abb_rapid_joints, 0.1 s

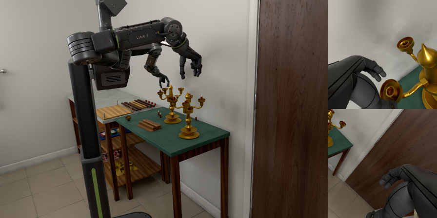R joints 72 125 -59 122 120 -63 -21, 304 -453 521, 0 0 -100, 94 34 0, 55, tips 13 5 105, 20 73 106, 5 73 105, -8 34 55, -17 33 50. L joints 94 12 122 82 -54 -60 -98, 502 544 269, 5 -8 -100, -96 -26 -3, 47, tips 13 -10 105, 20 -69 105, 5 -70 105, -9 -35 47, -18 -35 43. Torso joints 930. Base. Camera -82 -1378 695, 27 92 -29, 95 -30 -6
T_ROB_R: MoveAbsJ [72.0,124.9,-59.4,122.3,119.7,-62.6,-21.1], vmax, fine, tool0;
T_ROB_R: g_MoveTo 55.1;
T_ROB_R: Set_thumb [12.8,5.4,104.7];
T_ROB_R: Set_index [20.1,73.1,105.5];
T_ROB_R: Set_middle [5.2,73.0,105.5];
T_ROB_R: Set_ring [-7.9,33.6,55.4];
T_ROB_R: Set_little [-17.5,32.6,49.8];
T_ROB_L: MoveAbsJ [93.7,11.5,122.4,82.3,-53.5,-60.4,-97.8], vmax, fine, tool0;
T_ROB_L: g_MoveTo 47.1;
T_ROB_L: Set_thumb [12.7,-9.8,104.6];
T_ROB_L: Set_index [20.0,-69.4,105.4];
T_ROB_L: Set_middle [5.0,-69.6,105.4];
T_ROB_L: Set_ring [-8.6,-34.6,47.4];
T_ROB_L: Set_little [-18.2,-34.9,43.1];
Set_torso [929.9];
Set_base [0.0,0.0,0.0];

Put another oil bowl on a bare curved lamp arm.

T_ROB_R: MoveAbsJ [72.0,124.9,-59.7,122.5,119.6,-62.4,-21.1], vmax, fine, tool0;
T_ROB_R: Set_thumb [12.9,4.9,104.7];
T_ROB_R: Set_index [20.0,73.3,105.5];
T_ROB_R: Set_middle [5.2,73.6,105.4];
T_ROB_R: Set_ring [-8.0,33.7,55.6];
T_ROB_R: Set_little [-17.2,32.5,49.8];
T_ROB_L: MoveAbsJ [96.6,12.4,121.9,84.4,-55.5,-60.0,-93.1], vmax, fine, tool0;
T_ROB_L: g_MoveTo 55.7;
T_ROB_L: Set_thumb [12.8,-5.2,104.6];
T_ROB_L: Set_index [19.9,-73.6,105.4];
T_ROB_L: Set_middle [4.9,-74.0,105.4];
T_ROB_L: Set_ring [-8.6,-34.6,50.4];
T_ROB_L: Set_little [-18.2,-33.8,46.1];
Set_torso [931.3];
Set_base [-0.1,0.2,0.0];
